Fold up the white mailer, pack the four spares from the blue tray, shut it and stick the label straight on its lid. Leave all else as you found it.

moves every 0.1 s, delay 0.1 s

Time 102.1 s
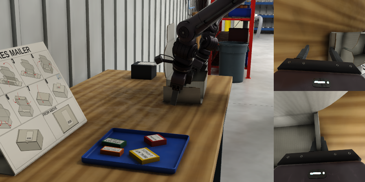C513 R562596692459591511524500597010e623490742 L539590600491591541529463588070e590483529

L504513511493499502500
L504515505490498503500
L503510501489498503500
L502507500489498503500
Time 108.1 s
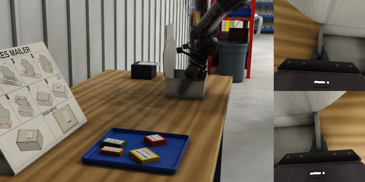C513 R562596692459590510524500597010e623490742 L548593635457590511524500597011e576495558

L501508499500500500507
L501511499
L501512500
L502511500
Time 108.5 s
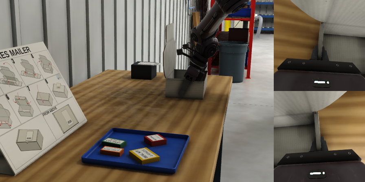C513 R562596692459590510524500597010e622490741 L548595635457589511524500597010e576496558

L502511500
L501508500
L501504500
L500500500
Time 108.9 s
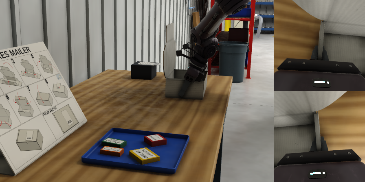C513 R562596692459590510524500597010e622490741 L548596635458590510524500597010e576496559

L500498500
L500498500
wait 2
L500502499
L500505499e498498502
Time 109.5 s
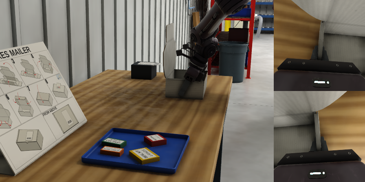C513 R562596692459590510524500597010e623490742 L548595635458590510524500597009e576496558

L500508498
L500510498
L500513498
L500515498
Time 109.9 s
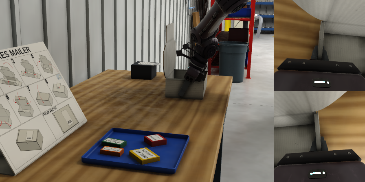C513 R562596692459590510524500597010e622490741 L548596635458590510524500597010e576496559

L500516498
L500517498
L500517498
L499517498
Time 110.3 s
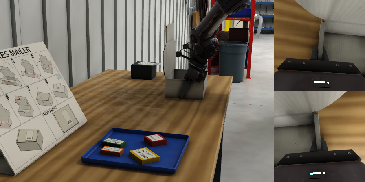C513 R562596692459590510524500597010e622490741 L548597635460591510524500597010e576496559

hold
hold
R502504502501500502540 L499516498501500504540
R502504502501500502540 L499516498501500504540
R502505502500500501540 L499516498500500504540
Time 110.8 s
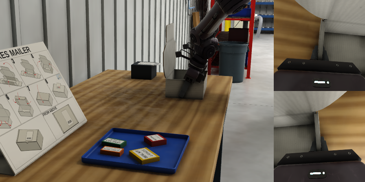C513 R562596692458590510525500597010e622491741 L548597635460591510524499597010e576497559

R502505502500500501540 L499516498500500504540
R501505502501499502540 L499516498501500504540
R501505502501499502540 L499516498501500504540
R502505502500499501531 L499516498500500504527
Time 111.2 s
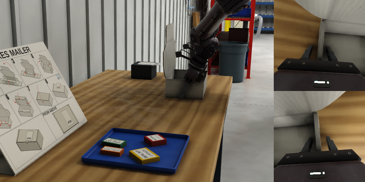C513 R562596692458590511525500597054e622491741 L548597635460591511524499597057e576497559

hold
hold
hold
R501495501 L498506498
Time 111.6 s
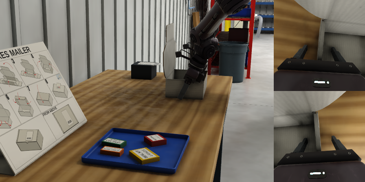C513 R562596692459590511525500597085e622491741 L548597635460591510524499597084e576497559

R501477501e503488508 L499488498
R499461499e503481511 L499470499501500504500
R502455499e503480510 L500456501
R505462498501496499500e501482507 L502460499500503502500
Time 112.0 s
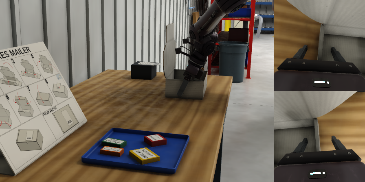C513 R562590693458590511524500597085e624486745 L547593635459591510524500597084e576495557

R505475496502489496500 L503472500498508501500
R506485494502485494500 L501484501497513501500
R509491493502484494500 L500491501497516501500e498488496
R513494490502484494500 L501494500496517501500e498488495
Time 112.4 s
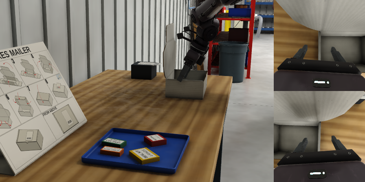C513 R564575691461592507510497599085e624479747 L548578635459590513535502594084e575489553

R517496488503484493500 L503495499496517501500e499490495
R519498487503484493500 L504496499496517501500
R519499487502484493500 L503496498496517500500
R519499487502484494500 L503496498496517500500
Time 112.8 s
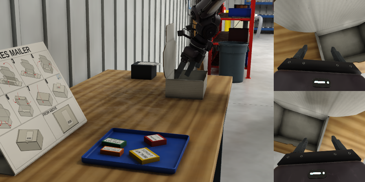C513 R571573686470595501485494599085e623477747 L548576634461590518558509581084e575484550

R519499487502484494500 L503497498496518501500
R519499488502484493500 L503498497496518501500
R519499488502484493500e490495491 L504498497497517501500
R519499488503484494500 L504498497496517500500
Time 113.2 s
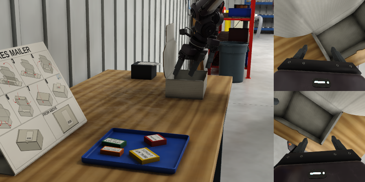C513 R578573681480598498460494591085e620476745 L549574633466591522578514561084e575481547

R519499487503484494500 L504498496496517500500e499491497
R520499488502484493500 L505498496496517501500
R519498488502484493500 L506499495496517501500
R519498488502484494500 L505500495496517501500
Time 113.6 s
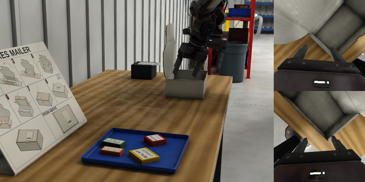C513 R587572675490599498438496578085e616474741 L551574632472593525591517538084e576477545

R519499488502484494500 L505500494496517501500
R515499492502488495500 L505500495496517500500
R508499496 L505500495496517500500
R503500500500499499500 L505500494496517501500
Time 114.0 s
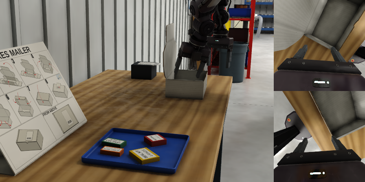C513 R594572670499600500422500562085e612474736 L553574629478594526597520511084e576476544

R501500501 L505500495496517501500e498493501
L505500495496517501500e497492503
L505500495496517501500
L505499494496517500500
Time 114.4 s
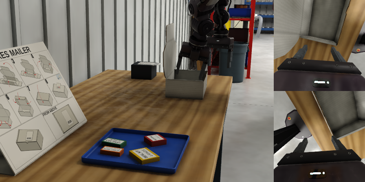C513 R594572670500600500421500561085e612474736 L554574627484595526596521484084e576473543

L505499494496517500500
L505500494496517501500
L505500494496518501500
L504500496497513501500
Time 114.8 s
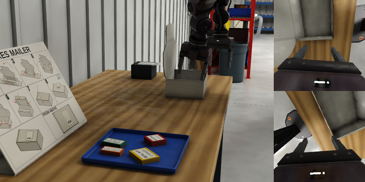C513 R594572670500600500421500561085e612474736 L556574624490597523588520457084e576471543

L503499498498506500500
hold
hold
hold
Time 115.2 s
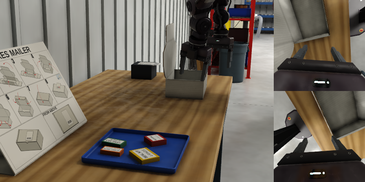C513 R594572670500600500421500562085e612474736 L557574623492597521582518446084e575470544

hold
hold
L501499502
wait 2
L502500500
hold
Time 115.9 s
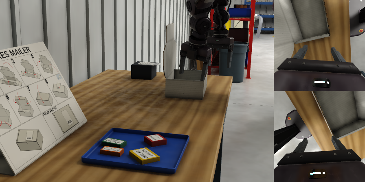C513 R594572670500600500421500562085e612474736 L557574623492597521582518446084e575470544

hold
B503504503
B507510508
R500500499 B512517514
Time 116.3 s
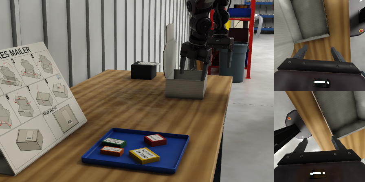C513 R594572670500600500421500561085e611474735 L557574623492597521582518446084e575470543

B516525520
B520532526
B524537530
L501499498 B528542534
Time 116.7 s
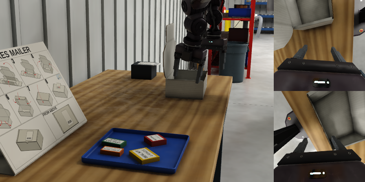C513 R582572657500600500418500557085e595474723 L548574608491597521585518451084e571470529

B531548538
B532552541
B534554544
B536556545
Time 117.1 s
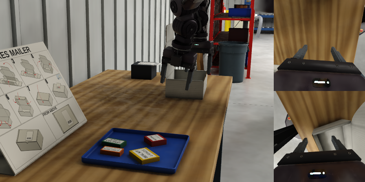C513 R562572630500600500412501547085e567474697 L534574577489597519590518461084e565470502

B536558546
B536558546
B536557546
B535556545
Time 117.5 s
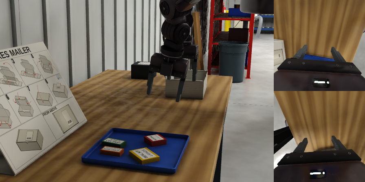C513 R541572593500600500406500534085e537474660 L521574536486597518595518475084e563470467

B533553543
B532549540
B529545536
B526540532
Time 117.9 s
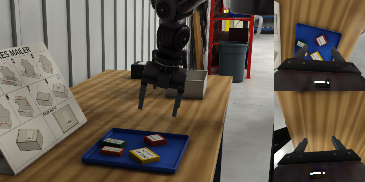C513 R527572556500600500402500521085e514474623 L515574497484597516598518488084e566470434

B522534528
B518528523
B514521517
B510514511
